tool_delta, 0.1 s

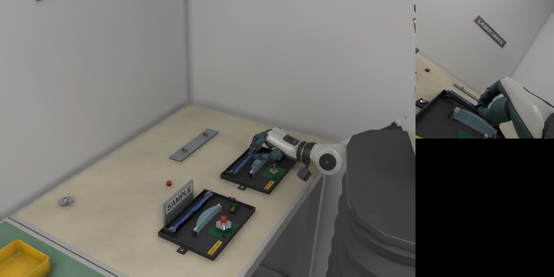R 129 629 1049, -63 64 44, -52 -77 37, 0, tips 15 38 124, 24 53 126, 7 54 125, -10 43 58, -21 41 52. Base. Camera 1477, -1 48 88, 100 1 0

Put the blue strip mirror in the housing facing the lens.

R501500503500497500499t500508497i499496499m499497498r500499500l501499501 B500500500
